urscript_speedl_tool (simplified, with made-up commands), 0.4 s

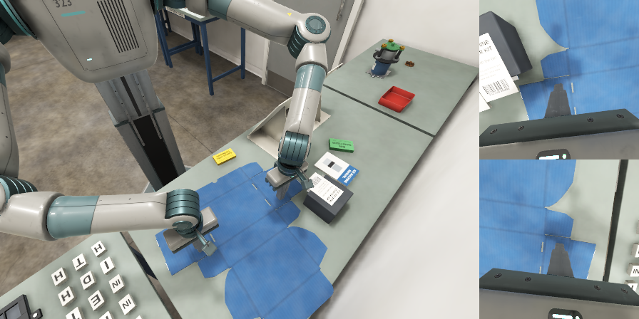R -126 678 203, 0 100 0, -84 0 -55, 0. L 141 678 380, 0 100 0, -84 0 -54, 0. Base. Camera 723, -1 78 63, 100 1 0

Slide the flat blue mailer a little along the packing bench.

right: speedl(in_tool([-0.004, -0.002, 0.058, 0.01, 0.00, -0.01]), a=5)
right: rq_move(255)
left: speedl(in_tool([-0.004, -0.004, 0.059, 0.00, 0.00, -0.01]), a=5)
left: rq_move(255)
set_base([0.000, 0.000, 0.000])
